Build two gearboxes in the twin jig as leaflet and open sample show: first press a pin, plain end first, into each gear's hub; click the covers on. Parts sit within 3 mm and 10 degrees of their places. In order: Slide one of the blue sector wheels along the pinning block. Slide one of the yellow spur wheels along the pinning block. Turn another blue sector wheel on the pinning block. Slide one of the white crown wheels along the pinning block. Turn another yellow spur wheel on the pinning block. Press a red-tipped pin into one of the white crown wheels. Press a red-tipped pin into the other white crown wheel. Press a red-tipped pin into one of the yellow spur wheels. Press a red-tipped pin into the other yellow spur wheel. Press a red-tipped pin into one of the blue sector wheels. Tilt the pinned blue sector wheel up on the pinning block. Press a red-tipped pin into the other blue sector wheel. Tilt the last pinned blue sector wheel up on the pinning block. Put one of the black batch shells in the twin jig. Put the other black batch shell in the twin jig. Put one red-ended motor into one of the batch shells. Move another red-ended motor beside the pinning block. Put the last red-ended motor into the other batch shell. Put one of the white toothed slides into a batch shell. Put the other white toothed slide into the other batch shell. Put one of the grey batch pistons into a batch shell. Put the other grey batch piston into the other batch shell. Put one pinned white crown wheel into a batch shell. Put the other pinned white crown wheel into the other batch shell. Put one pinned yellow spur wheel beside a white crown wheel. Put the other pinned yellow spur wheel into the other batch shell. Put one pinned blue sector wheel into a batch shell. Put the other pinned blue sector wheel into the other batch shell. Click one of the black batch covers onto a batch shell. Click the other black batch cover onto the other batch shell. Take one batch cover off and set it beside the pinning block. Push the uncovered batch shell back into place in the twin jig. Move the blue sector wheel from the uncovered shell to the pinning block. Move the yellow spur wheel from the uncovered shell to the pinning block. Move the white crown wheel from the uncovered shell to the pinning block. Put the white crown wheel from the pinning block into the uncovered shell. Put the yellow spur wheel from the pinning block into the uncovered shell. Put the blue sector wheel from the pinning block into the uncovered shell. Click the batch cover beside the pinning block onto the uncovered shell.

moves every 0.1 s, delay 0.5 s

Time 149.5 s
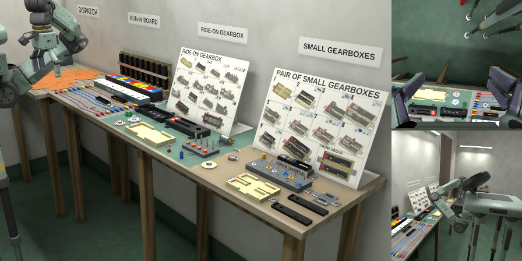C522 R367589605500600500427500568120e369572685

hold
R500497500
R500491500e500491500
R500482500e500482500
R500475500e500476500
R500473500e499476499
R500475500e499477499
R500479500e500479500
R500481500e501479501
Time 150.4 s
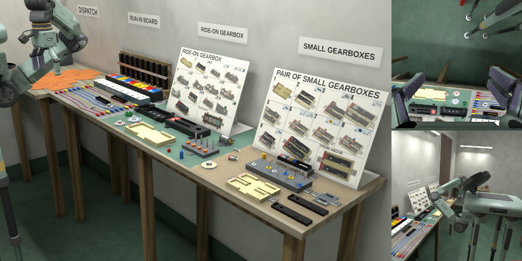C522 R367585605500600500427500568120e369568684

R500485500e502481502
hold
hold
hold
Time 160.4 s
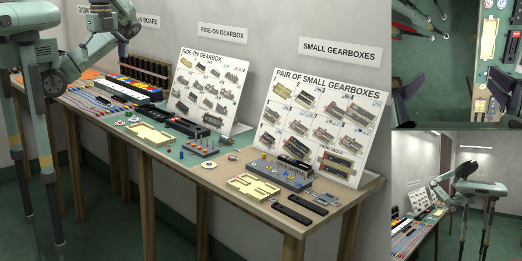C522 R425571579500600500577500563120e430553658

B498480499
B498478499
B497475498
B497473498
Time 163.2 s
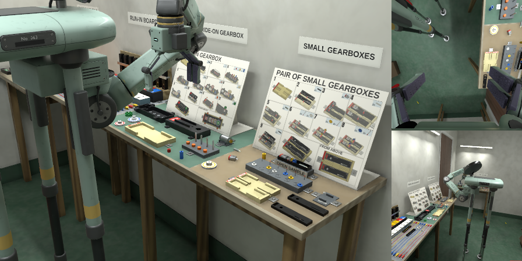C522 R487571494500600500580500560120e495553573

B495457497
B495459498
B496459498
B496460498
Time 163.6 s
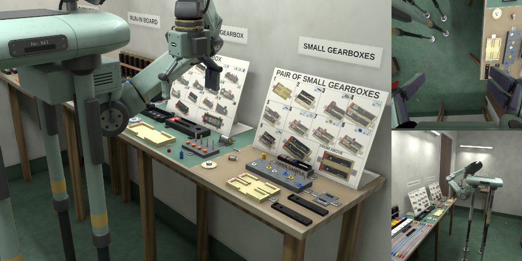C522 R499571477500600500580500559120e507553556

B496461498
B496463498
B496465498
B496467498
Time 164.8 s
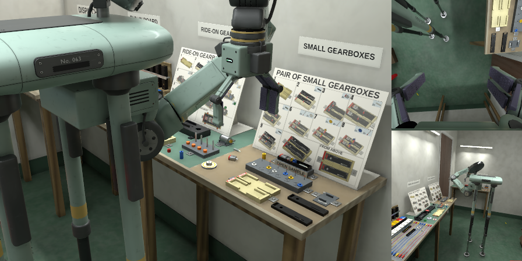C522 R525571438500600500582500558120e535553517

B499487499
B499490499
B499494500
B500497500
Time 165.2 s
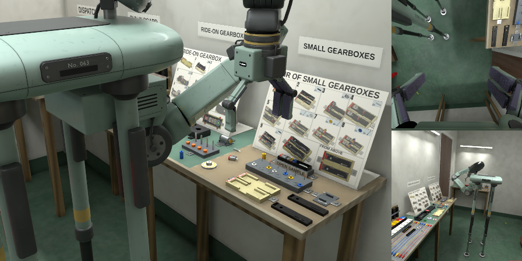C522 R530571431500600500582500558120e540553509

hold
hold
hold
hold
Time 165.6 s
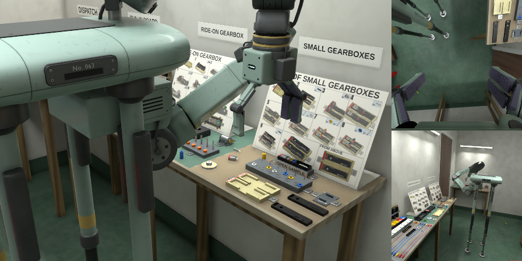C522 R532571427500600500582500557120e543553506

R505506511500489500460
R510512524500477500460
R514516534500467500460
R515518537500463500460
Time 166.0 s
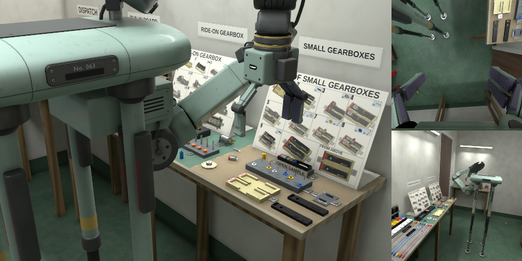C522 R532571427500600500582500557120e543553505

R516519539500461500460e472503546
R517520540500460500460e469503544
R517519540500460500460e467502540
R516519539500461500460
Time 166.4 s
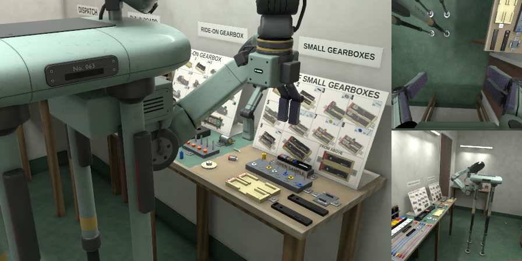C522 R536575436500600500562500578106e539555516

R516519539501461500460
R516520539501461500460
R517520541500460500460
R517519540500461500500
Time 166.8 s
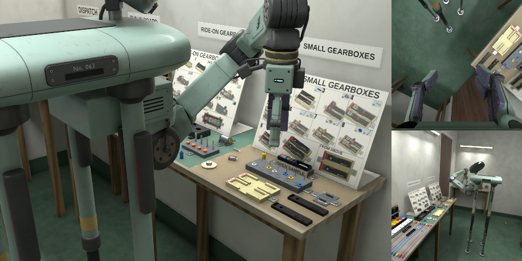C522 R543584452500600500509500600070e527556535

R516519540500461500500
R517520540501460500500e476509517
R516519539501461500500e481511515
R517520539501461500500
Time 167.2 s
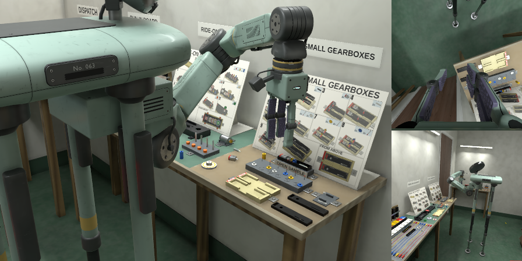C522 R550592469500600500453500588033e513558547

R516519538500461499500
R516519540500460499500e482508510
R517519541501460499500e488514511
R518520540501461500500
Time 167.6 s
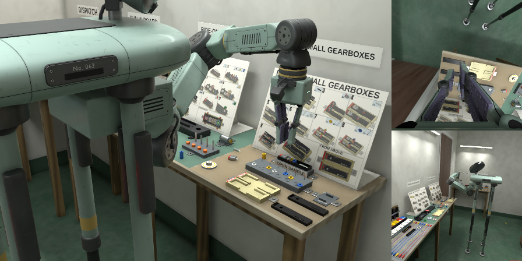C522 R557600486499600500413499548012e502561554

R517520539500461500500
R515519536500463500500
R512517529501469499500e496508504
R508514519501478499500e500516506
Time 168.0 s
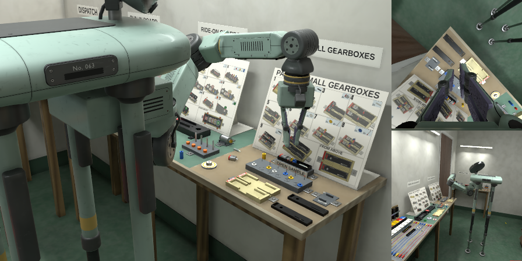C522 R563608502500600499400500493012e495564559

R504508509500489500500e501513505
R501503503500496500500e501505502
Re501501500
hold
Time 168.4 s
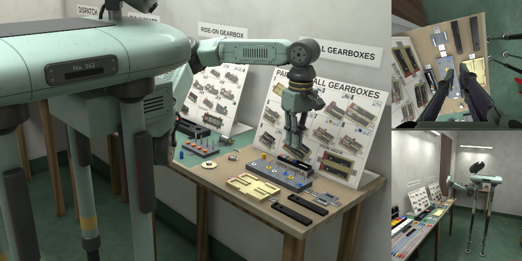C522 R570617517500600500417499444012e491566560

R500501500
R500510502
R500522505
R500534508
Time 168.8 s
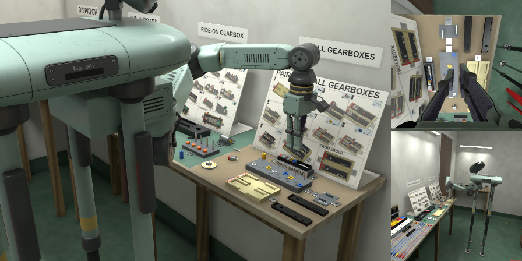C522 R571619520500600499424499435012e492570562

R500539509
R500535507
R500525503
R500513501
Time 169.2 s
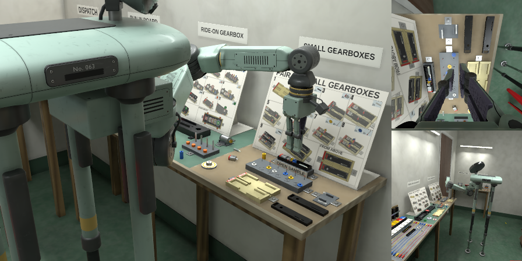C522 R571623521500600500424500436012e491572563

hold
hold
hold
hold
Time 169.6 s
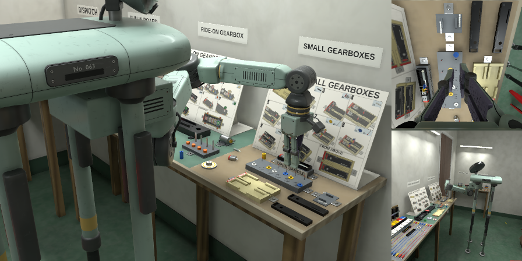C522 R571637523500600499423499436012e491579565

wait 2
R506506493
R511512487
R510515488
R507515493
R503513497
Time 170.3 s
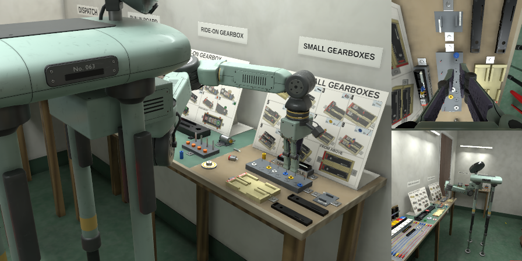C522 R571638523500600500423500436012e490579565

R501511498
R500509500
R500507500
R500504500
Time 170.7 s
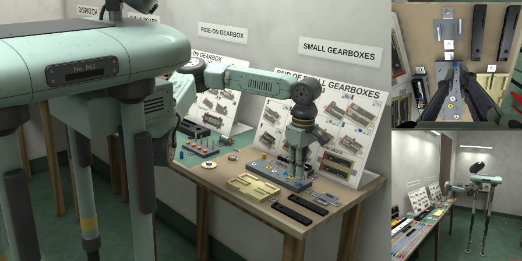C522 R575644519500600500423500436012e496581564

hold
hold
R500500500501500500488
hold
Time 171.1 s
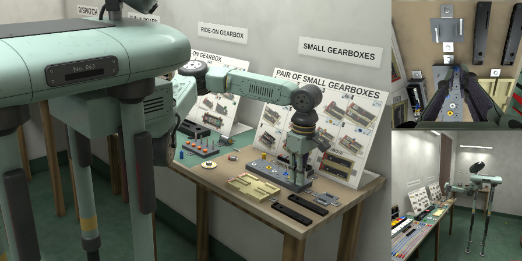C522 R575648519500600500423500436012e497583564

R500500500500500500500
hold
hold
hold
hold
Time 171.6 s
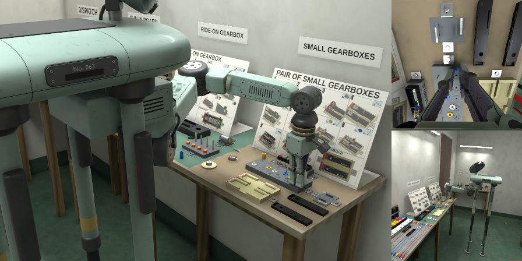C522 R575648519500600500423500436007e497583564

hold
hold
hold
R500496500
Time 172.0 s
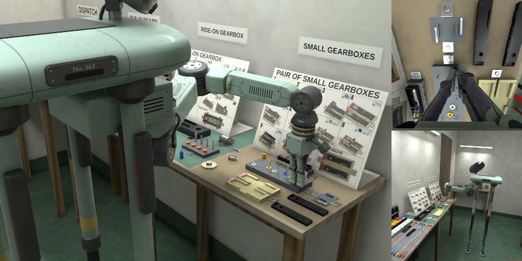C522 R575648519500600500423500436004e497583564

R499493501
R496494505
R493498509
R495501507
R498503503
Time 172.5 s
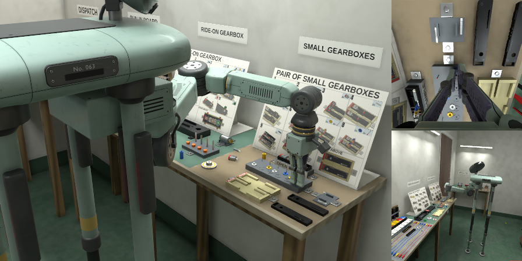C522 R575648519500600500423500436004e497583564

R500505500
R500505499
R500503499
hold
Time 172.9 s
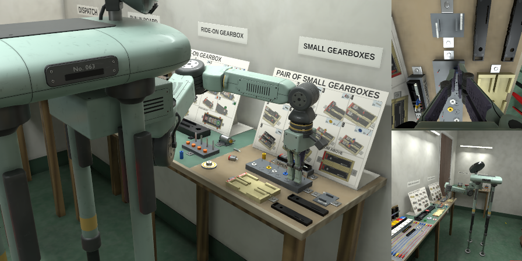C522 R573646522500600500424500435004e494582565

hold
R500500500500500500510
R500500500500500500504
hold
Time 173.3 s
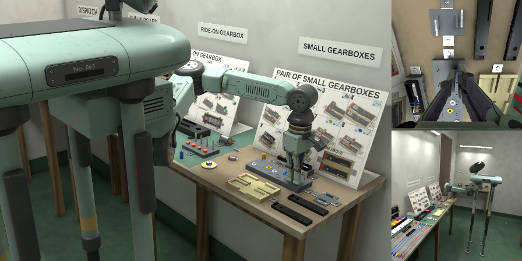C522 R573648521500600500424500436004e494583565

hold
hold
hold
hold
R499492502
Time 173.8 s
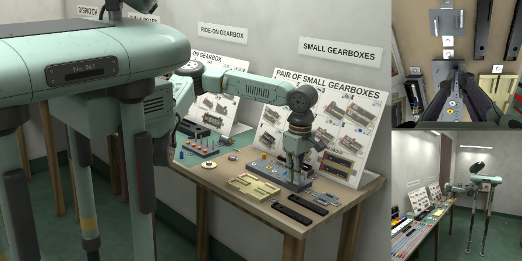C522 R573648521500600500423500436010e494583565

R498483505500500500504
R494476514
R490476523
R487481529
R487488529500500500497
R491498520
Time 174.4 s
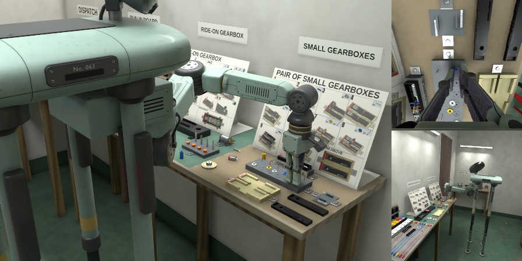C522 R573646522500600500423500436010e493582565

R496506511
R499507504
hold
hold
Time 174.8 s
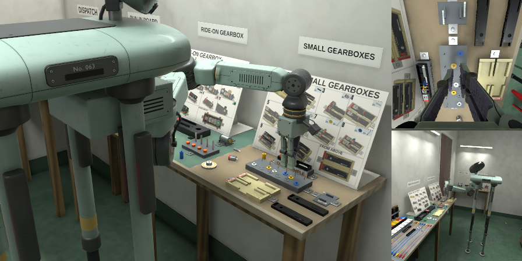C522 R568637532500600500424500436014e483579566

hold
hold
hold
hold
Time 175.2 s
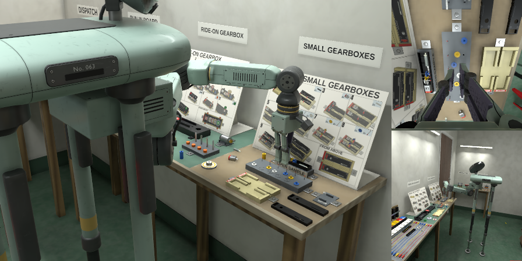C522 R567638536500600500423500436011e481580567

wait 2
R506506492
R511511485
R511515486
R506515492
R503514496
R501511498
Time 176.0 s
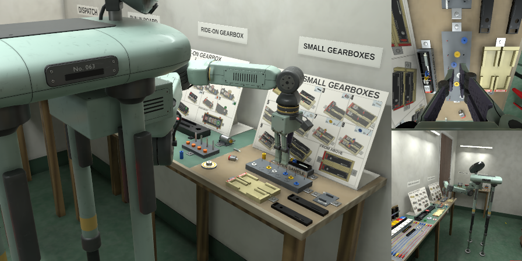C522 R567639535500600500423500436011e483580567

R500509500
R500507500
hold
R500501500
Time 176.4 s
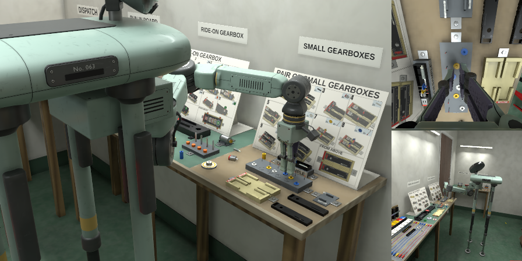C522 R571645531500600500424500436011e488583566

hold
hold
R500500500500500500489
hold
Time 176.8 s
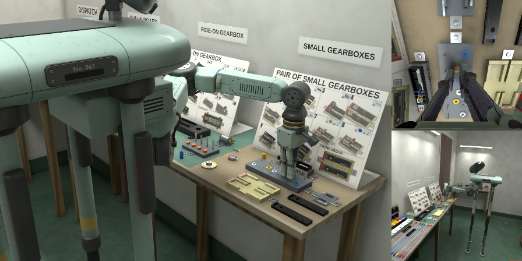C522 R571648531500600500423500436011e488584567

hold
hold
hold
hold
hold
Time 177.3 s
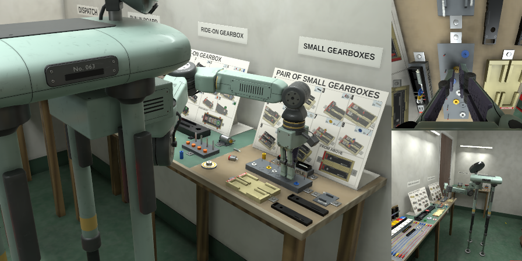C522 R571648531500600500423500436005e488584567

hold
hold
hold
R500497500
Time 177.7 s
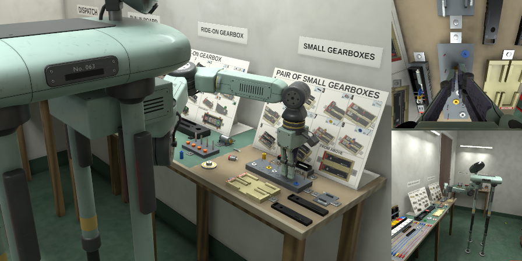C522 R571648531500600500423500436004e488584567

R497494501
R483494508
R470497514
R476501511
R490503504
R499505500
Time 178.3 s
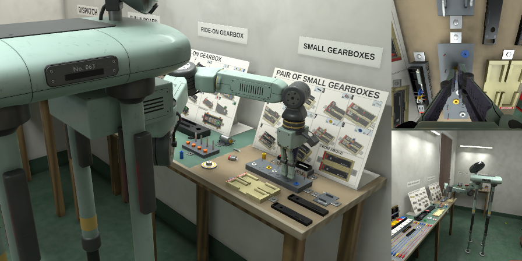C522 R571647531500600500423500436004e487584567

R501505499
hold
R500501500
hold
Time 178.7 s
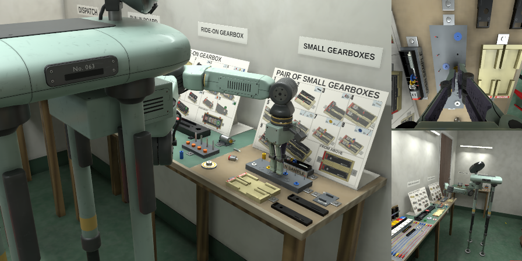C522 R561647535501600500424500436004e477583568

hold
R500500500500500500510
R500500500500500500504
hold
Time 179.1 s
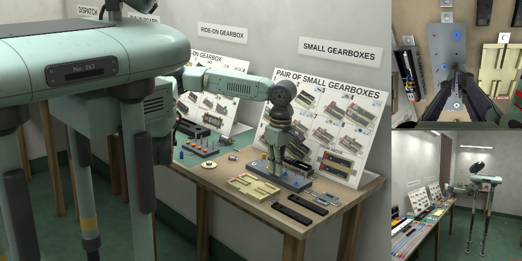C522 R562648534500600500423500436004e478584568

hold
hold
hold
hold
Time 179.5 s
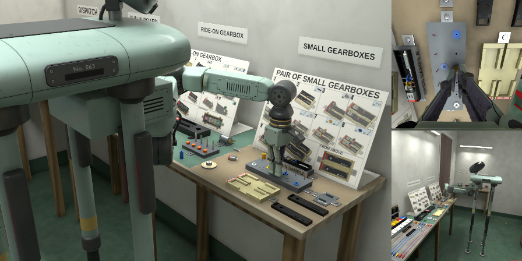C522 R562648535500600500423500436010e478584568

R500494500500493500500
R501487499500485500504
R501486499500476500500
R501489498500469500500
R501492498500464500500
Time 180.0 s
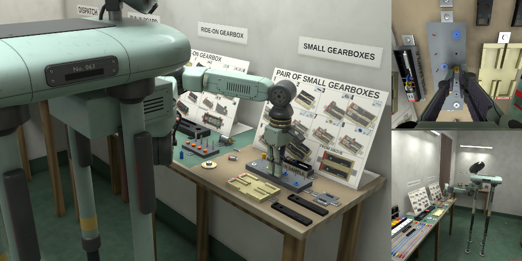C522 R562648535500600500423500436010e477584568

R501492497500465500497
R501492497500465500500e502490497
R501492497500465500500
R501492497500465500500
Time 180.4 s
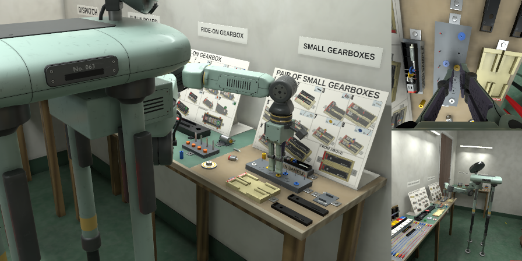C522 R562644534500600500442500418014e478579567

R501492497500465500500
R501492497500464500500e502501500
R501493497500464500500e502504501
R501500498500469500500e502501500
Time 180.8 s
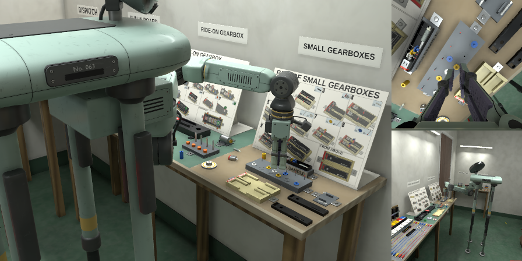C522 R562640533500600500490500401011e478574566

R500505499500476500500
R500506499500486500500
hold
R500500500
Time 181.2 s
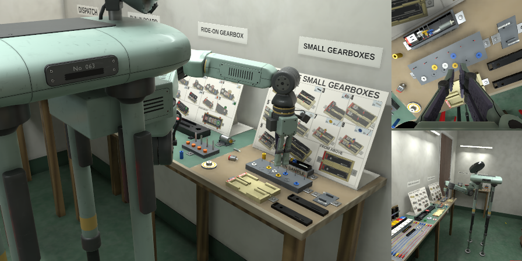C522 R563637532500600500540500408011e479573565

hold
hold
hold
hold
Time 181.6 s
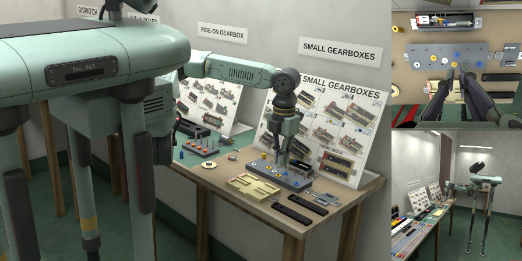C522 R563638531500600500565500424011e479572564

hold
R507506506
R513512511
R513516510
R508516506
R503514502
R501511501
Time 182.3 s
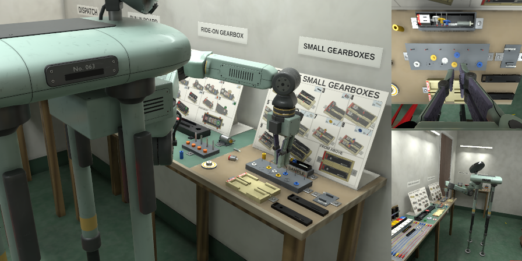C522 R563638531500600500565500424011e480572565

R500509500
R500507500
hold
hold
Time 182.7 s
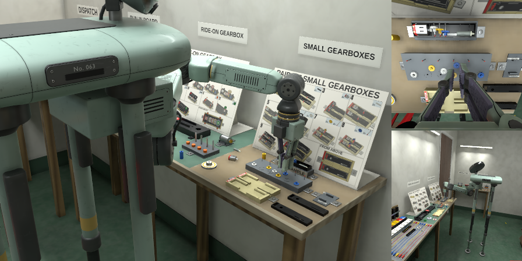C522 R567645535500600500565500424011e483576565

R500500500
hold
R500500500500500500489
hold
